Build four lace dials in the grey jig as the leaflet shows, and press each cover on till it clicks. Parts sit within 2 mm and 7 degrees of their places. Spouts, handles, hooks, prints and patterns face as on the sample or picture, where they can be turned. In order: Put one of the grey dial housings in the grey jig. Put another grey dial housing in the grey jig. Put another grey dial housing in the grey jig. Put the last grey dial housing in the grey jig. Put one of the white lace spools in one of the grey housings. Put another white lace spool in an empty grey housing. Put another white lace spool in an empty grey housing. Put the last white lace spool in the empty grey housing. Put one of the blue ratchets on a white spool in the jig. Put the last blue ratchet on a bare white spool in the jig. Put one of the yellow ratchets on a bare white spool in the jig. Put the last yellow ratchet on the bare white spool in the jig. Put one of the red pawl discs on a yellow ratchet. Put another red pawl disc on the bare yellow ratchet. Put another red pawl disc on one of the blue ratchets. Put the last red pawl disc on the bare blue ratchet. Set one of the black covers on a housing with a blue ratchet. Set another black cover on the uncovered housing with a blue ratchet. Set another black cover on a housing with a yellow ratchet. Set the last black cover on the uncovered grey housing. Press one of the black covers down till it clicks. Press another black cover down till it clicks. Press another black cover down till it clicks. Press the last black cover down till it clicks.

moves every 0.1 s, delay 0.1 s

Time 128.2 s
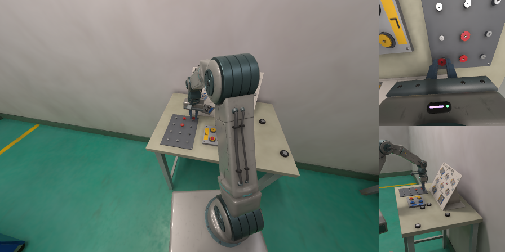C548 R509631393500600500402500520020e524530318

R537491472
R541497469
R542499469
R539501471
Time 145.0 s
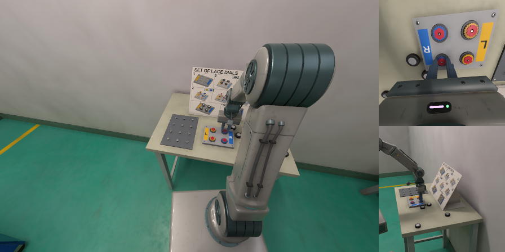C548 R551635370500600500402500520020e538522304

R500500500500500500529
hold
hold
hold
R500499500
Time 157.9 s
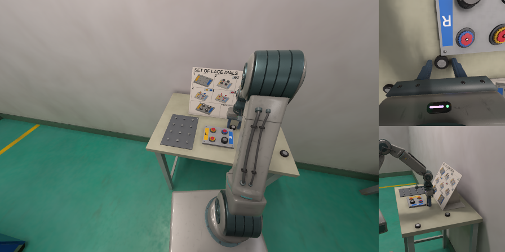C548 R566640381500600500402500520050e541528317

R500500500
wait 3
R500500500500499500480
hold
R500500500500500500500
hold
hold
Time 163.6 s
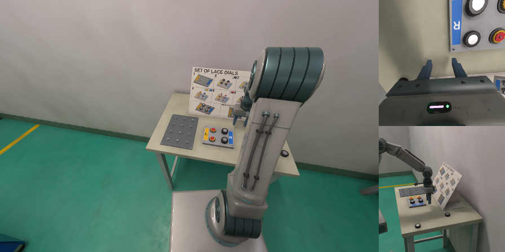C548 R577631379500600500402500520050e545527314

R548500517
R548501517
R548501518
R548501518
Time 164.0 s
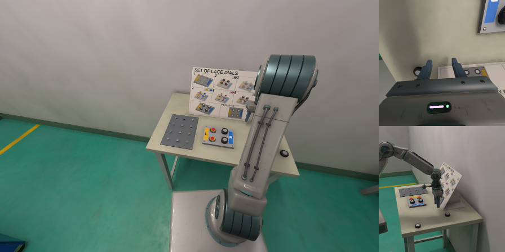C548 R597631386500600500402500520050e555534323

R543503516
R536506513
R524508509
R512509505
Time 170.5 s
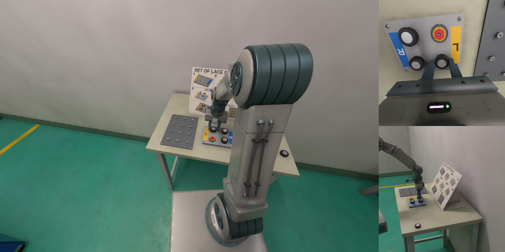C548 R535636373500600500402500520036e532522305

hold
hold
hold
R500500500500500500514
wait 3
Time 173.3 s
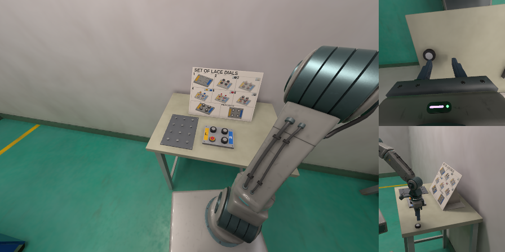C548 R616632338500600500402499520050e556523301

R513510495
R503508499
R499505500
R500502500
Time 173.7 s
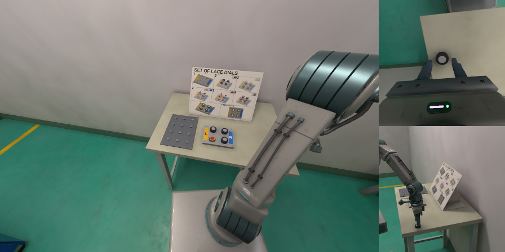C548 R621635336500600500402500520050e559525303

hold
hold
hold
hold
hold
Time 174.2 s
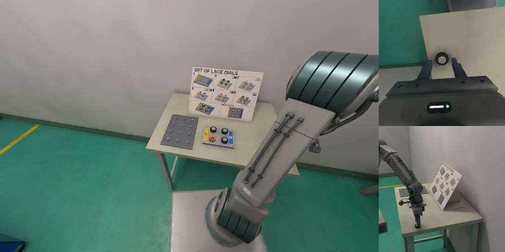C548 R622635336500600500402500520050e559525303

R500502500
R500505500
R499508500
R499509500
R500508500
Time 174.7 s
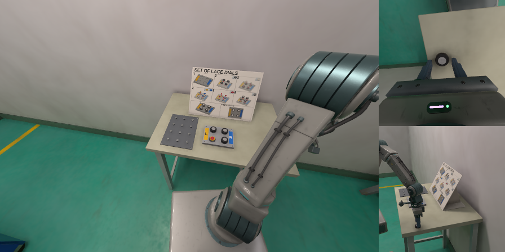C548 R621638336500600500402500520050e560525304

R501506500
R500504500
hold
hold
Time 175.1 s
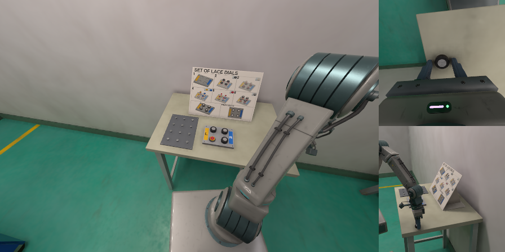C548 R621640336500600500402500520050e561526305

hold
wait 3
R500500500500500500480
hold
hold
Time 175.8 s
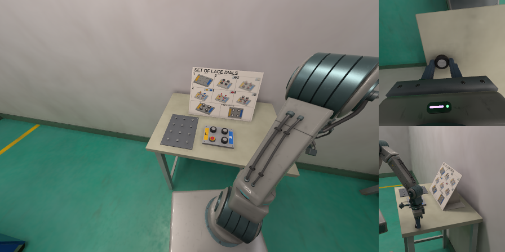C548 R621640336500600500402500520036e561526305

hold
R500496500
R500489500
R494481501
R484474503
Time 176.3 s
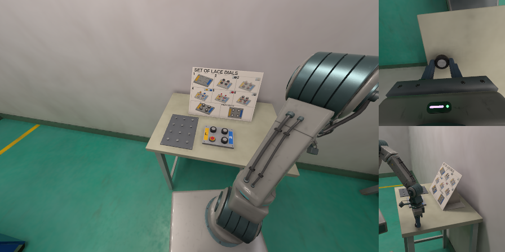C548 R621636336500600501402500520036e559525303

R471475507
R459483510
R451492512
R448497512
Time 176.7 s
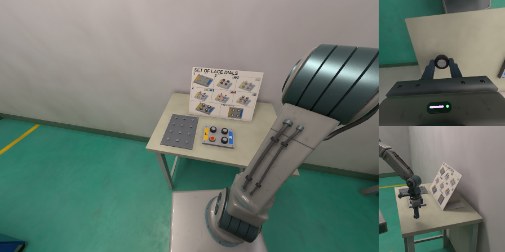C548 R605629340500600500402500520036e549520294

R447499512
R446500513
R447500513
R447500513
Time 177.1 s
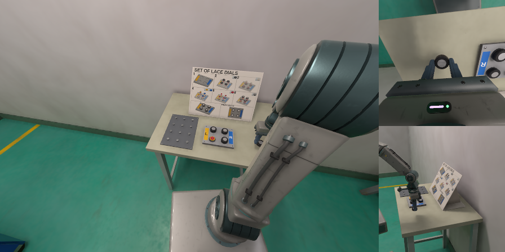C548 R583628345501600500402501520036e543518288

R447500512
R446500512
R447500512500500501500
R447500513
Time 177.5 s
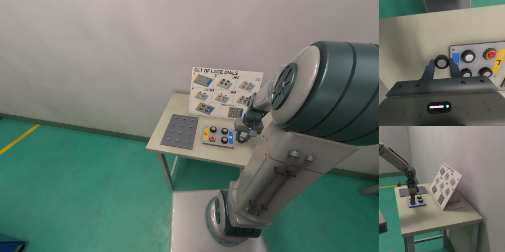C548 R561628350501600500402501520036e539517284

R447500513
R447500512
R451502511
R459504509
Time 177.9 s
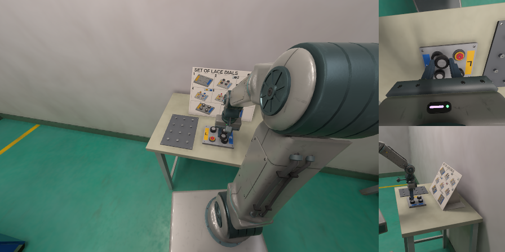C548 R540629355501600500402501520036e536517286

R472507507
R486508503
R496508501
R500505500
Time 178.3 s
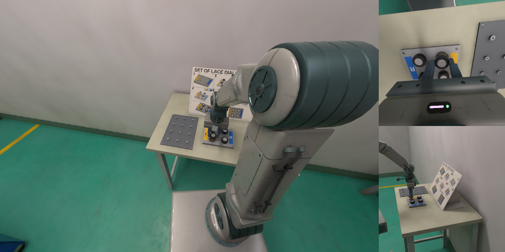C548 R532632357500600500402500520036e534518290

hold
R501501500
hold
R500500500
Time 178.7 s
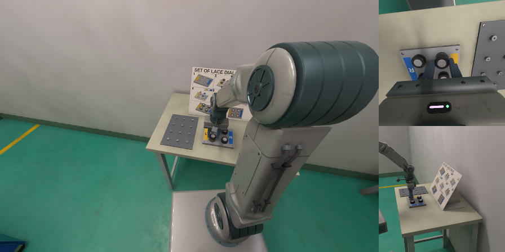C548 R532632357500600500402500520036e534518290

hold
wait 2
R500503500
R499506500
R499508500
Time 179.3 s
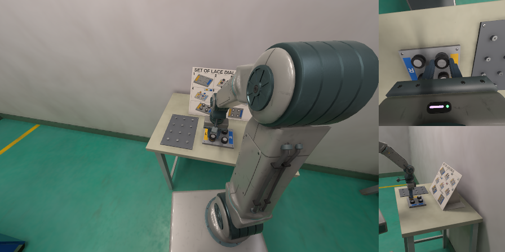C548 R532633357500600500402500520036e534518291

R500507500
hold
R500502500
hold
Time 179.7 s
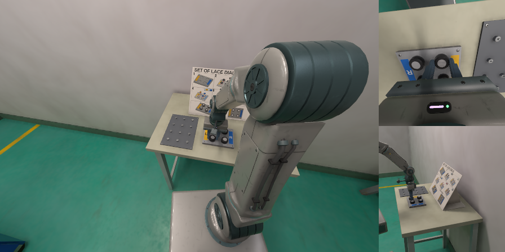C548 R532635357500600500402500520036e533518292

R500501500
hold
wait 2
R500500500500500500510
R500500500500500500509
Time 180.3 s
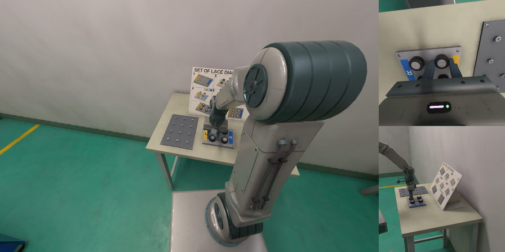C548 R532636357500600500402500520036e533518293

hold
hold
R500499500
R500496500
R500493500
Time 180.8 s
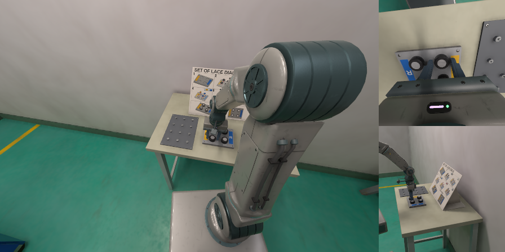C548 R532635357500600500402500520045e533518292

R500492500
R500493500
R501494500
R501496500
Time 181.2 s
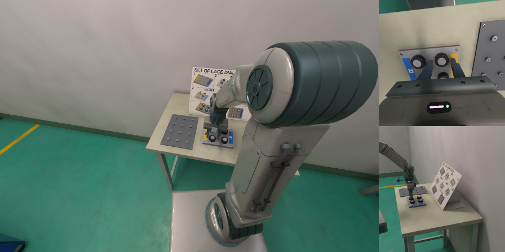C548 R532632357500600500402500520045e534518290

hold
hold
hold
R500500500500500500460
R500500500500500500460
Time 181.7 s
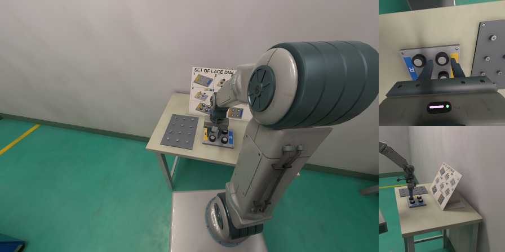C548 R532632357500600500402500520043e534518290

R500500500500500500460
R500500500500500500489
hold
hold
R500502500
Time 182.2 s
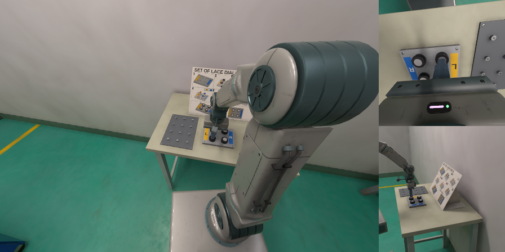C548 R532632357500600500402500520000e534518290

R500506500
R500510500
R500511500
R500512499
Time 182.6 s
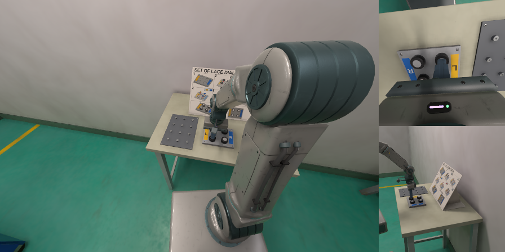C548 R532634358500600500402500520000e534518292

R500515499
R500516499
R500517499
R500514499
R500508499
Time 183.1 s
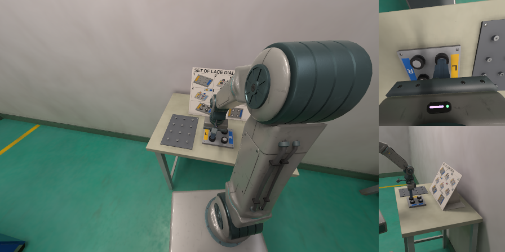C548 R532634358500600501402500520000e534518292

R500502499
R500495499
R502490508
R505490523
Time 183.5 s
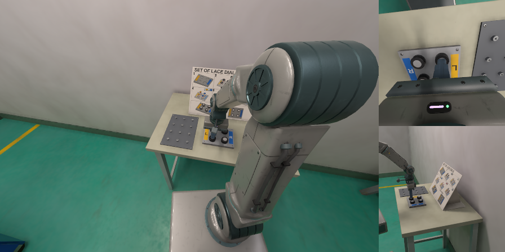C548 R532632358500600500402500520000e534518291

R507496535
R508502539
R506506530
R503509515
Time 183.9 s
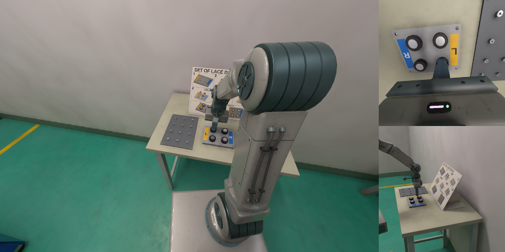C548 R535632372500600499402500520000e533521302

R501511504
R500511500
R500513500
R500516500
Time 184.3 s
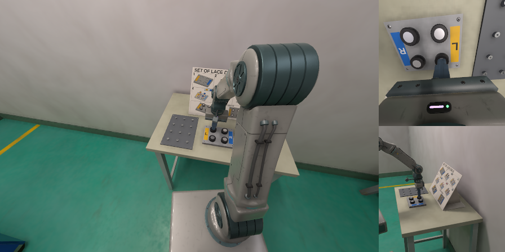C548 R535634374500600500402500520000e533522305

R500517499
hold
R500514499
R500509499
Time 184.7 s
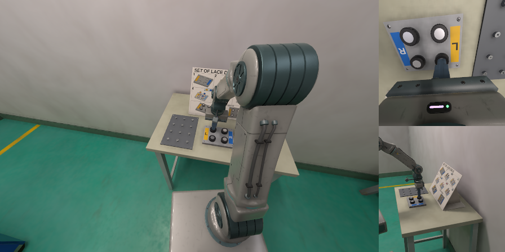C548 R535634374500600501402500520000e533522305

R500502500
R500496500
R508491498
R523490495
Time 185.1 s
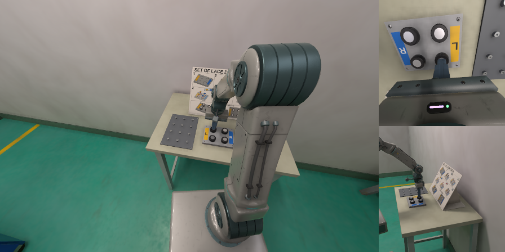C548 R536632373500600500402500520000e534522303

R535495493
R539501492
R530506494
R515509497
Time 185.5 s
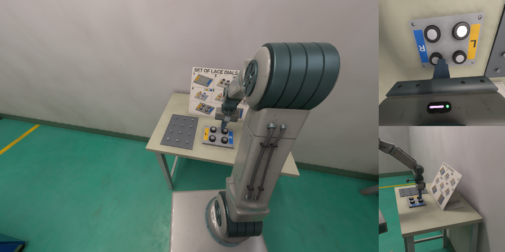C548 R550632370500600500402500520000e537521302

R504511499
R500512500
R500513500
R499516500
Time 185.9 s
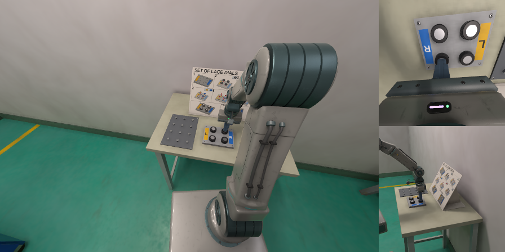C548 R551634371500600501402500520000e538522304

R499517499
hold
R499514499
R499509499
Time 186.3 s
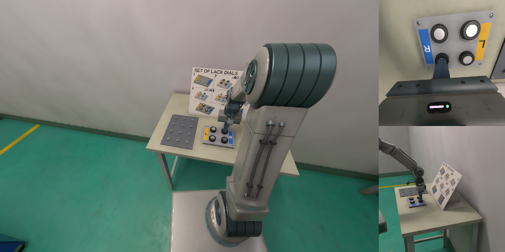C548 R551634371500600501402500520000e538522304

R499503499
R499496500
R498491491
R495490477
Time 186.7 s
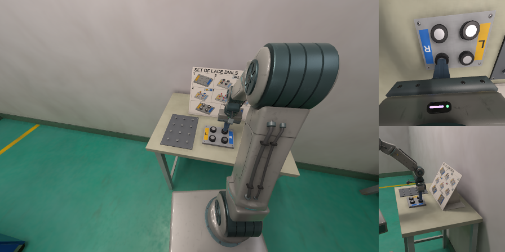C548 R551632369500600500402500520000e537521300

R493494465
R492501462
R494506470
R497509485
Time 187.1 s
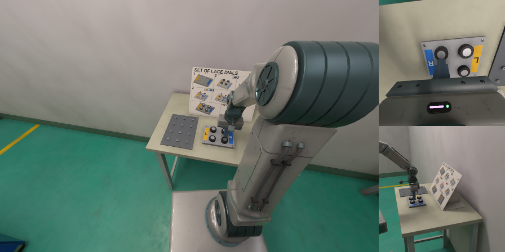C548 R548632355500600500402500520000e537517289

R500511496
R500512500
R500513500
R500516500
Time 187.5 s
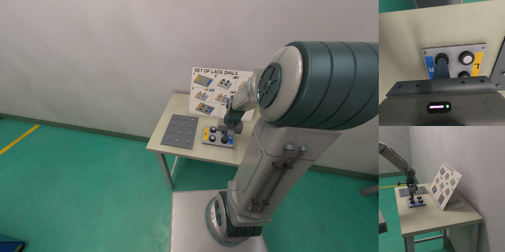C548 R548634355500600501402500520000e537518290

R500518500
hold
R500511500
R500501500
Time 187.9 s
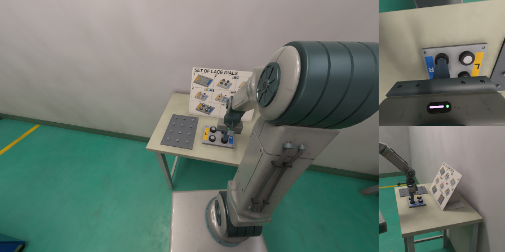C548 R548634355500600500402500520000e537518290

R500496500
R500496500
hold
hold
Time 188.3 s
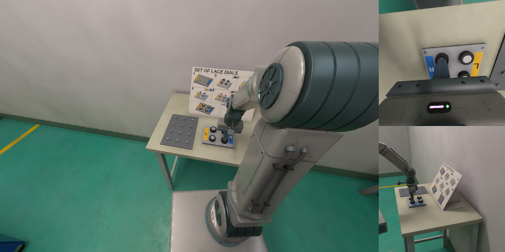C548 R548633354500600500402500520000e537518289

hold
R500493501500500500540
R498485503500500500540
R494477508500500500540
R490473514500500500540
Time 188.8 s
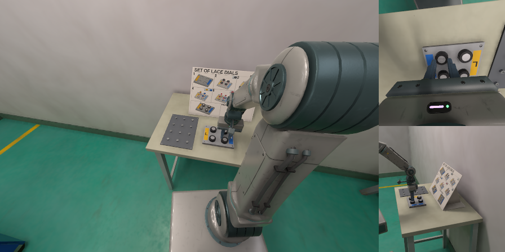C548 R547629355500600500402500520052e537517286

R488474518500500500540
R488477518500500500529
R491484514
R494490509
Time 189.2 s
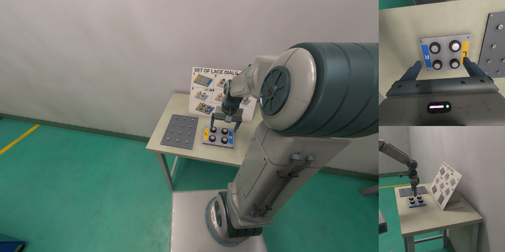C548 R543618362500600500402500520110e536517286

R497495504
R499498502
hold
hold
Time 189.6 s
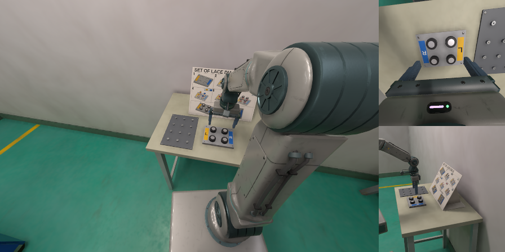C548 R541616364500600500402500520110e536517287

R500500500
hold
hold
hold
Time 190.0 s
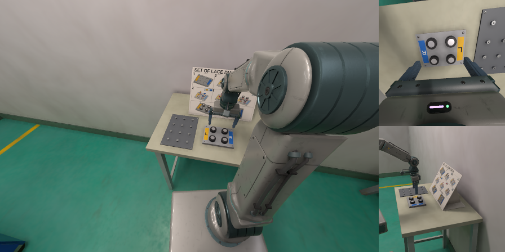C548 R541616364500600500402500520110e536517287

hold
hold
hold
hold
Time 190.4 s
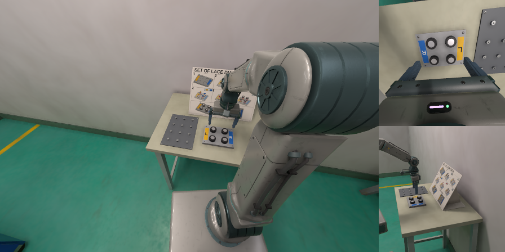C548 R541616364500600500402500520110e536517287

done
